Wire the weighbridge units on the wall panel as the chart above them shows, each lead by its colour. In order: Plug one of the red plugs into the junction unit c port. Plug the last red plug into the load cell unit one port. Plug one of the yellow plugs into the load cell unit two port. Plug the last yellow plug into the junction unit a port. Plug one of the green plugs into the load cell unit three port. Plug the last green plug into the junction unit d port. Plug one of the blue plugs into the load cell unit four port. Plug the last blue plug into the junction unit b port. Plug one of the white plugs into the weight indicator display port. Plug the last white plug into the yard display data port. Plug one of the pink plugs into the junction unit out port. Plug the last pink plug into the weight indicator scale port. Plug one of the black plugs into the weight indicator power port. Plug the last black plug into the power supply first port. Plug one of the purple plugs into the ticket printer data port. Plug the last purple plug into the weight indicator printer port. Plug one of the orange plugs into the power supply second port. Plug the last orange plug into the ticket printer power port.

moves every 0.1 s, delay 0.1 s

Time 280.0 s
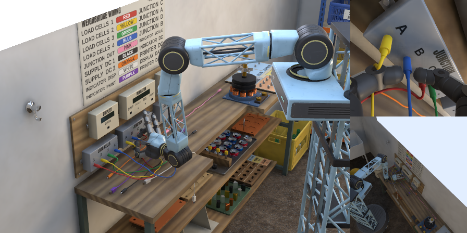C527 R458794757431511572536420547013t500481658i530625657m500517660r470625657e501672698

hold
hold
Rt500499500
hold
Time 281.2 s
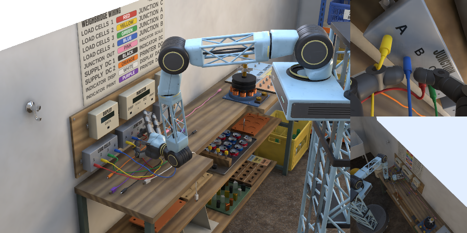C527 R458794757431511572536420547012t500481658i530625657m500517660r470625657e501672698

hold
hold
hold
hold
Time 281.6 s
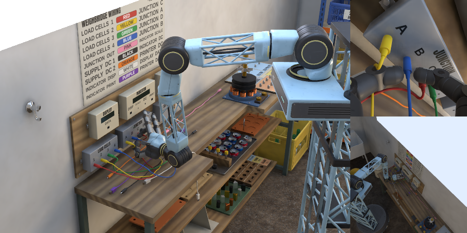C527 R458794757431511572536420547012t500481658i530625657m500517660r470625657e501672698

hold
hold
hold
hold
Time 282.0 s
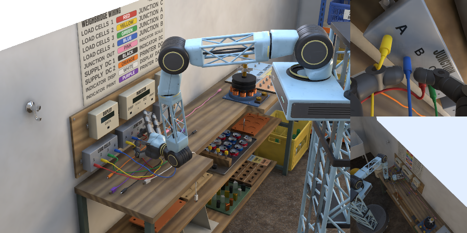C527 R458794757431511572536420547012t500481658i530625657m500517660r470625657e501672698

hold
hold
hold
hold
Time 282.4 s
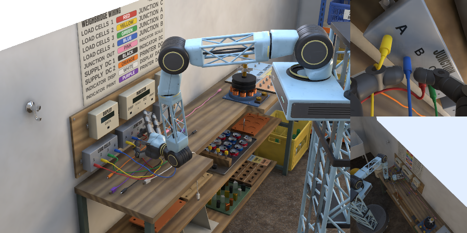C527 R458794757431511572536420547012t500481658i530625657m500517660r470625657e501672698

R509497495
R518493490t500499501
R525490486500500499500
R526488485499499499500t500501500
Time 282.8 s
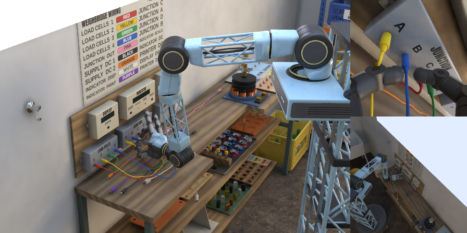C527 R462793755431511572536420548013t500481658i530625657m500517660r470625657e501671698

R524484482496495497500t500501500
R519480479493491494500t500500499
R514482477491488492500
R509488476490486491500
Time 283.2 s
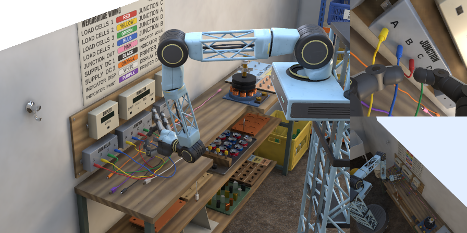C527 R471787748427518566529421554012t500481658i530625657m500517660r470625657e500662695

R507494474489486491500
R506496473489485491500t500499500m500501499
R507497472489485491500m500501500
R507498472489485490500m500502500
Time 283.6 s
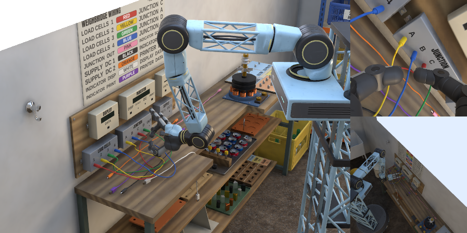C527 R474784737420536547508427568013t500481657i530625657m500517660r470625657e500648694

R507499472489485490500m500501500
R506498472489485490500t500499500
R506498472489485490500
R506499472489485490500m500501500
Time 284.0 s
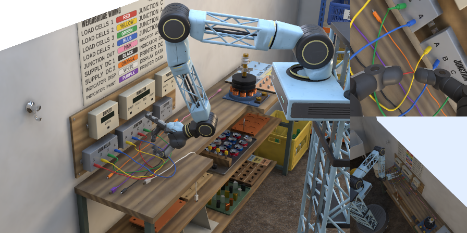C527 R477784725418552524484439577015t500480658i530625657m500518660r470625657e501638695

R506500473489485490500t500499500
R505502475488485491500
R504506477488485490500m500501500
R503510480488485490500
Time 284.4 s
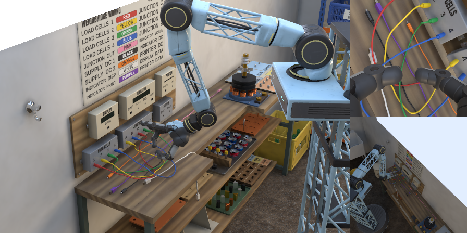C527 R480784713423564500461454580017t500479657i530625657m500519660r470625657e504629699

R502515484489484490500
R502521487489484490500t500498501m500501500e503507525
R500527491489485490500e502516527
R498531494489486491500t500499500e501523527
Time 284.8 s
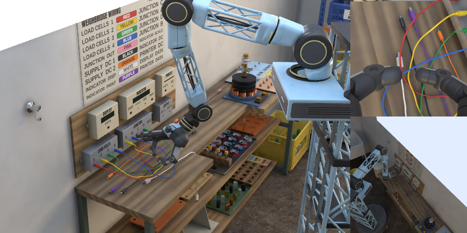C527 R482790706435572475440472575018t500479658i530625657m500520660r470625657e505628707

R493533499492489493500e499528521
R489533503495493495500
R487528504
R488522504
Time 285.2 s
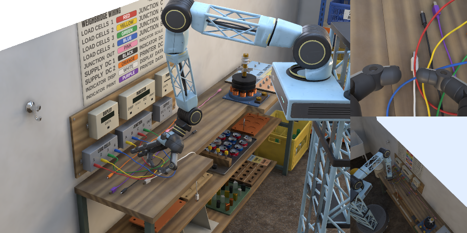C527 R480802704448574458427487567019t500478658i530625657m500520660r470625657e505638716

R493512503500500500500
hold
hold
R500500500
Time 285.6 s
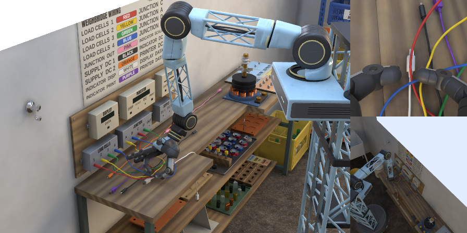C527 R476808705449574457426488567019t500478658i530625657m500520660r470625657e504644717

hold
hold
R499501500
R497505501
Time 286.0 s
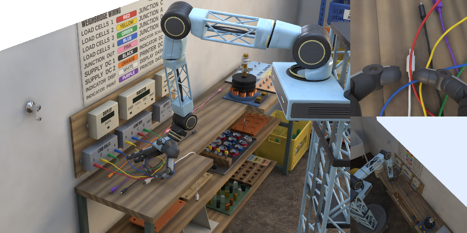C527 R476808705449574457426488567019t500478658i530625657m500520660r470625657e504644717

R494510501499499500500i500500499
R494513501
R496512501
R499511501500500500500
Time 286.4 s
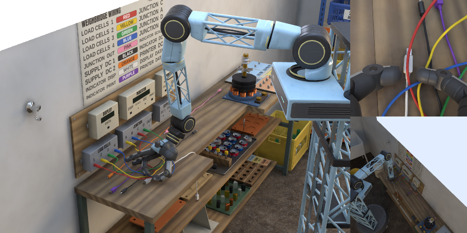C527 R474812706449574456426488566019t500478658i530625656m500520660r470625657e504647718

R499509501
Ri500500501
R500503500
Rt500499501
